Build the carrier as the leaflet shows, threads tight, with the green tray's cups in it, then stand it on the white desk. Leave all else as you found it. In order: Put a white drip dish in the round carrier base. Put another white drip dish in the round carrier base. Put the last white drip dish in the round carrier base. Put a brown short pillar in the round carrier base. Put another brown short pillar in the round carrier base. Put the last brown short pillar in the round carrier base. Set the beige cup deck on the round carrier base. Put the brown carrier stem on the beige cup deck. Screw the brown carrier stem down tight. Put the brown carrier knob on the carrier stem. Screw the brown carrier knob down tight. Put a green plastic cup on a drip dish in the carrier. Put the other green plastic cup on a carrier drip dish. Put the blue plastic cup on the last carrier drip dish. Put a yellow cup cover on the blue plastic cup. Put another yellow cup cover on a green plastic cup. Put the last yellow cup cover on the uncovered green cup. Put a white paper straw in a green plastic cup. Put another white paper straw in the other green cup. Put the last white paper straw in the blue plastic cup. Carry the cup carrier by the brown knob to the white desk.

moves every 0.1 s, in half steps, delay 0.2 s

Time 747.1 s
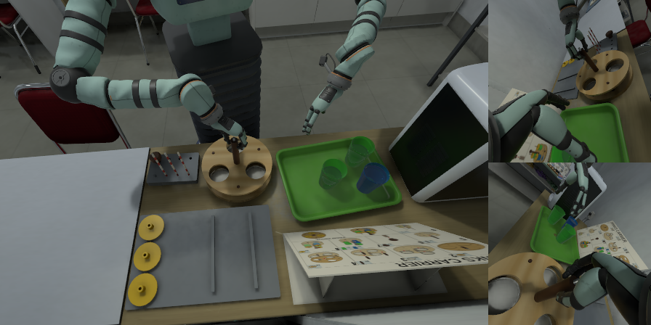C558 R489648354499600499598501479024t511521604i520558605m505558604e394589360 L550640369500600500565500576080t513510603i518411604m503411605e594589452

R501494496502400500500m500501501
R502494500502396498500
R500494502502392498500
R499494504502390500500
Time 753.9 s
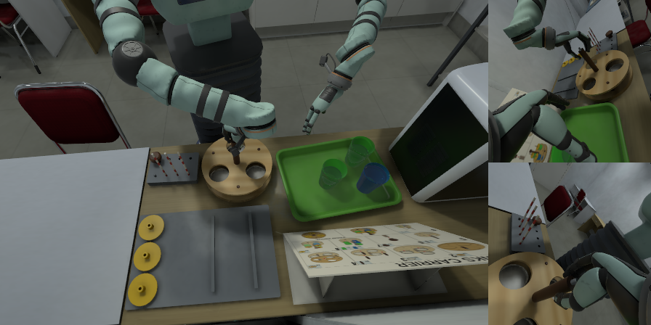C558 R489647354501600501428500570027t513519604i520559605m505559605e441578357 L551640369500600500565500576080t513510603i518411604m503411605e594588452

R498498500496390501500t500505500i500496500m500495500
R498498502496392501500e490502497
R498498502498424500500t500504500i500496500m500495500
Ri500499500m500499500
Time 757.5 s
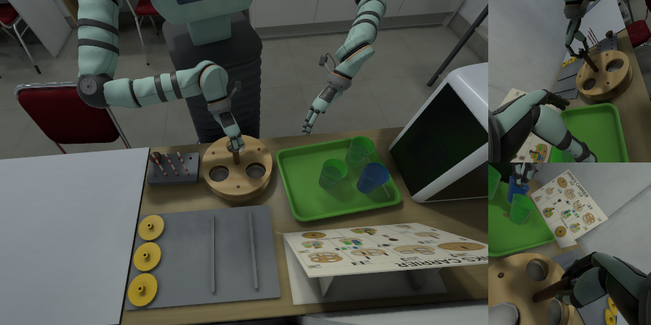C558 R489648354500600500541500409017t512524605i520554605m505553605e405602366 L551640369500600500565500576080t513510603i518411604m503411605e594588452

R498498500500410500500t500498500i500502500m500502500
R498496502502392500500t500497500i500503500m500502500
R496496501502392498500t500496500i500504500m500505500
R498496500503404496500m500504500
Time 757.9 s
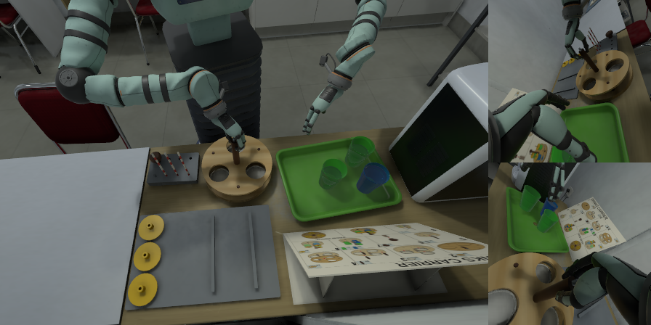C558 R489648354499600500578501437020t512522605i520555605m505555605e399593361 L551640369500600500565500576080t513510603i518411604m503411605e594588452

R498494500502416498500i500502500e528404462
R498494498502422498500
R499494494500426500500i500501500e530474486
R500494498500428500500e517532505
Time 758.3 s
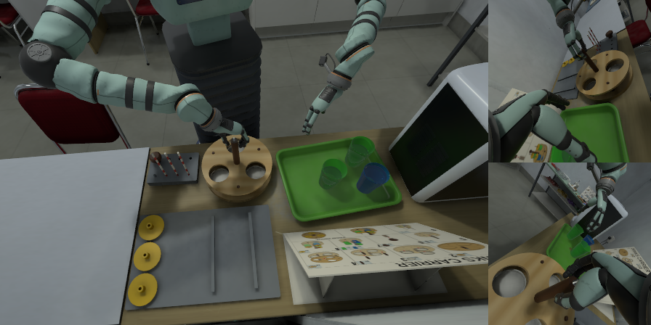C558 R488648354499600500599501511028t512519605i520559605m505560605e401570352 L551640369500600500565500576080t513510603i518411604m503411605e594588452

R499496504502418498500
R499496504502404498500
R499498504502394500500
R500496502500392500500
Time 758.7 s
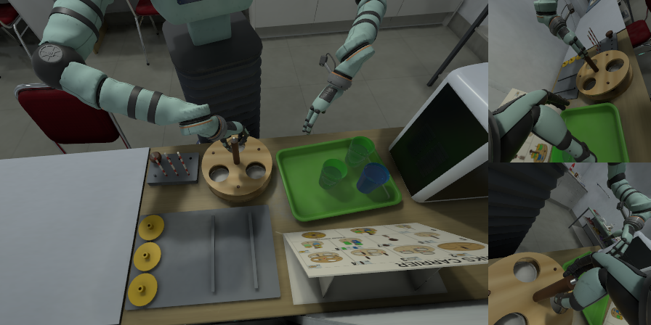C558 R489647354500600500574500568028t512519605i520560605m505560605e408577353 L550640369500600500565500576080t513510603i518411604m503411605e594588452

R502496500500390500500
R500498502500392502500e606494510
R498498502498392502500
R498496502496390501500
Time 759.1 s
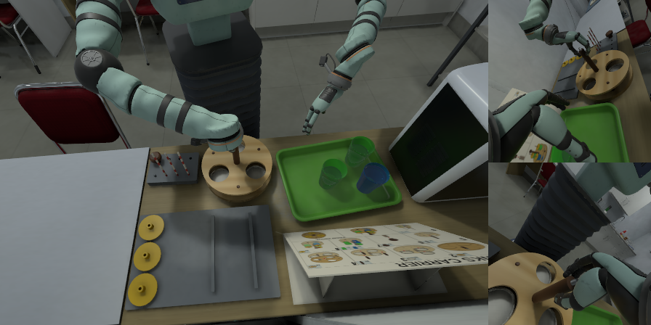C558 R489647354501600501500499600028t512519605i520560605m505560605e428579354 L551641369500600500565500576080t513510603i518411604m503411605e594588452

R498496502496390501500
R498498500496392501500
R496498499495392503500e546490515
R496496499496390501500
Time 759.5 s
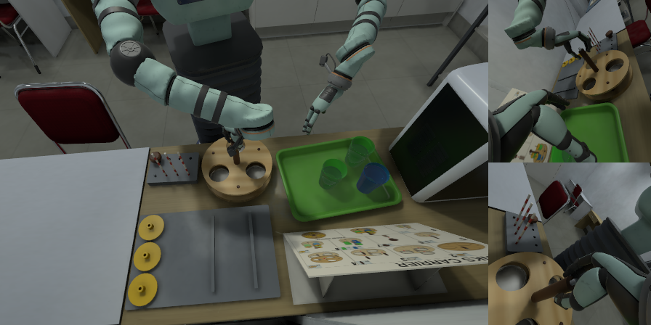C558 R489647354501600501426500567028t512519605i520560605m505560605e443578358 L551640369500600500565500576080t513510603i518411604m503411605e594588452

R498498500498390502500t501506500i500495500m500495500
R498498500498392502500
R498498502498414500500i500495500m500495500
R496498501498456500500t500503499i500499500m500499499
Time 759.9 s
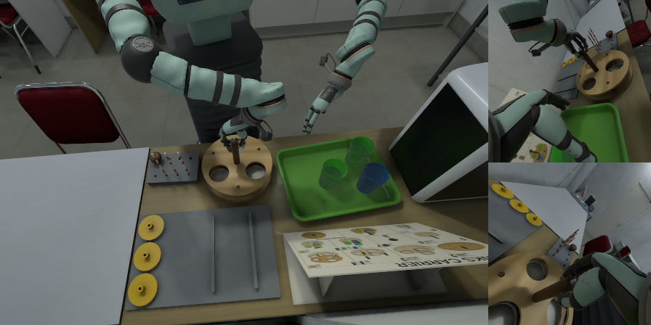C558 R489647354500600501401500489021t513523605i520556605m505556605e445578359 L551640369500600500565500576080t513510603i518411604m503411605e594588452

R496500499498510500500t500509497i499497499m500497498
R498500500498564500500t501515495i499494498m500494497
R498498500498598500500t502518494i499493498m500493498
R496496499500610500500i499493498m500494498
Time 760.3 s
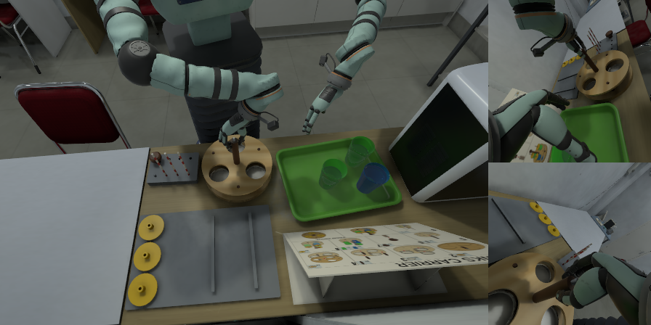C558 R489648354500600501401500483017t512525604i520554605m505554604e444579358 L551640369500600500565500576080t513510603i518411604m503411605e594588452

R496496499500610500500t504517495i499492498m500493498
R496496499500610500500
R494496501500610500500t504516495
R494496501500612500500t504514496i499494498m499495498
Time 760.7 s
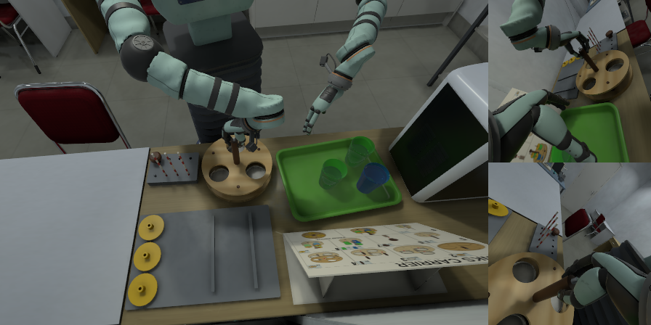C558 R489648354500600500426500568014t511526604i520554605m505553604e444577358 L551640369500600500565500576080t513510603i518411604m503411605e594588452

R496498501500612500500t504512497i499496499m500497499
R496498501500610500500t503509497i499497499m500498499e416502479
R496496501500610500500t503507498i499498499m500499499
R496496501500612500500t503506498
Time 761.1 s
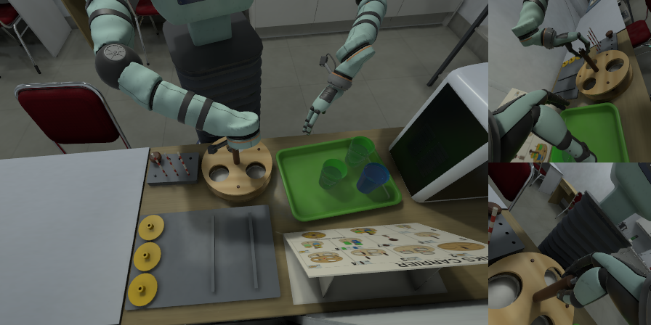C558 R489648354500600500491500600015t512525604i520554605m505552604e433578355 L551640369500600500565500576080t513510603i518411604m503411605e594588452

R496496501500612498500t503508498e404492495
R496498501500610498500t503512497i499495499m500496499
R495496503500602498500t503517495i499492498m500494498
R497496504500584498500e462462494
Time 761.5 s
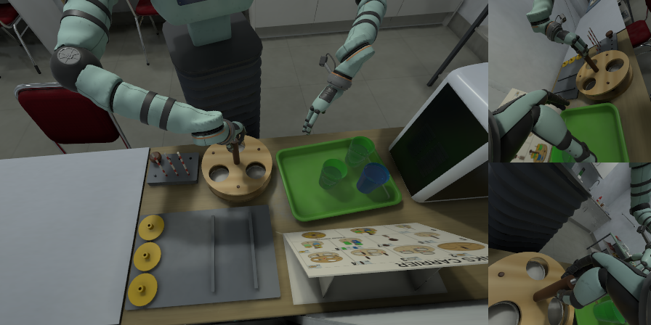C558 R489648353499600499575502567015t512526604i520554605m505553604e409575352 L551640369500600500565500576080t513510603i518411604m503411605e594588452

R500498502500572498500m500493497e494442489
R497498504502566498500t504513496m500494498e497460493
R499496508502566498500t503512496i499494498m500495498e468526511
R501498508502570498500t503510497i499495499m500496499e451582527
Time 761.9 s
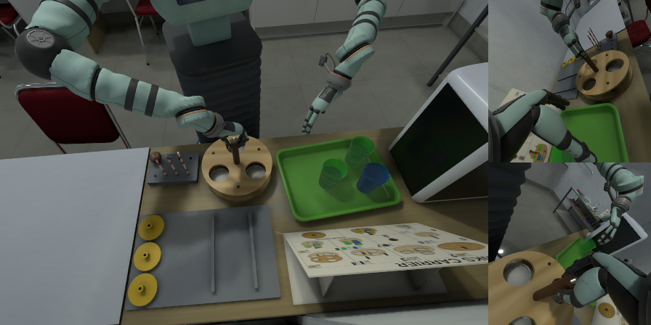C558 R489648353499600499599501515014t512527604i520554605m505553604e404566350 L551640369500600500565500576080t513510603i518411604m503411605e594588452

R499498504500576498500t503509498e460596534
R497498504498590500500m500497499
R500496502498604500500t503508498i499496499
R502496502498610498500t503506498i499497499m500497499
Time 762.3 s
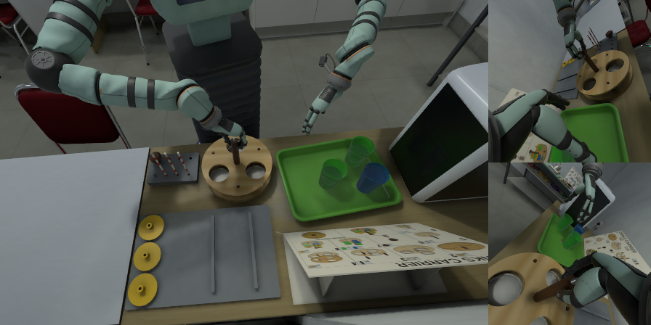C558 R488648354499600501590501457015t513526604i520554605m505553605e397584357 L550640369500600500565500576080t513510603i518411604m503411605e594589452

R502496500496604499500t502505499m500498499
R500496500496564499500t502504499i499498499
R500498502498522500500t501506498
Rt501508498m500498499
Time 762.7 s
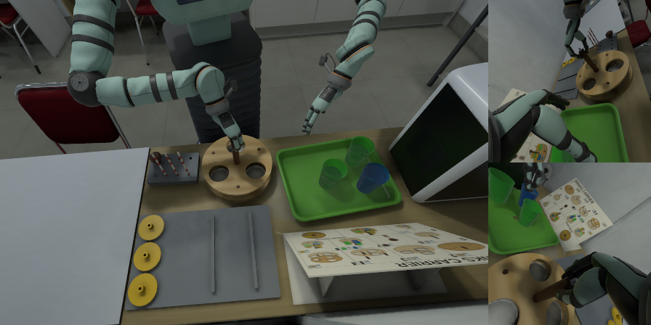C558 R489648354500600501545500411016t513525604i520554605m505553605e403597363 L551640369500600500565500576080t513510603i518411604m503411605e594589452

Rt502510497i500497499m500497499
Rt502509498
R498496500t500503500i500499500m500499500
R500494500500492500500t500499500i500501500m500501500
R500496502500454500500t500498500i500502500m500502500e475460478
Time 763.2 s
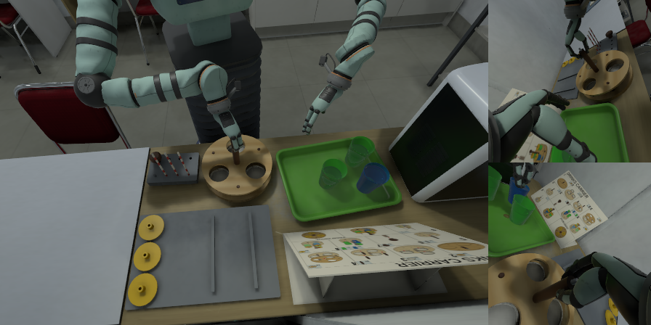C558 R489648354500600500542500409016t513525604i520553605m505553604e404600364 L551640369500600500565500576080t513510603i518411604m503411605e594589452

R498498502500412500500t500498500i500503500m500502500
R496498501502394500500t500498500i500503500m500503500
R496496501502392500500t500497500m500503500
R498494500502406498500i500502500m500503500
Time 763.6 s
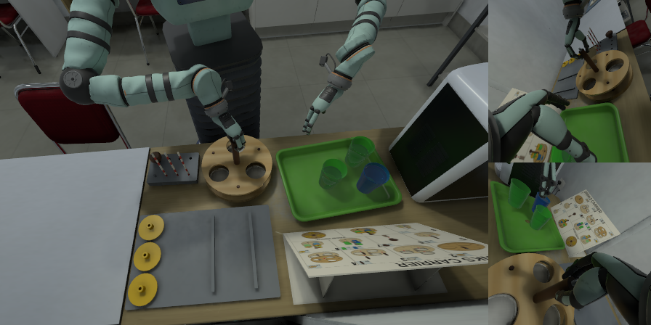C558 R489648354499600500570500429020t513522605i520555605m505555605e399592360 L551640369500600500565500576080t513510603i518411604m503411605e594589452

R500494500503420496500e528404464
R498496502502426498500i500502501
R499494496500432500500t499499500m500501501e537452483
R501494496500434500500i500501500e514520502
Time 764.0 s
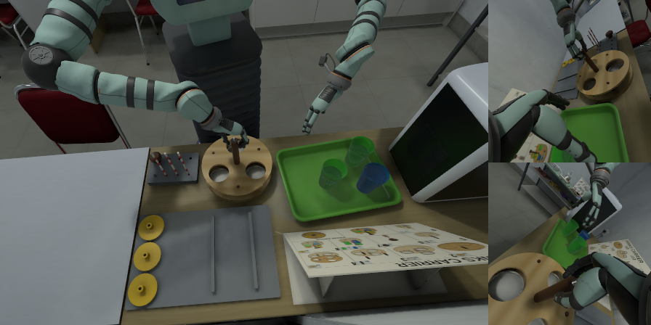C558 R489648354499600500600501500026t513520605i520558605m505559605e402568351 L550640369500600500565500576080t513510603i518411604m503411605e594589452

R500496502502430498500m500501500
R497496504502416498500
R497496504502402500500
R499498504500394500500
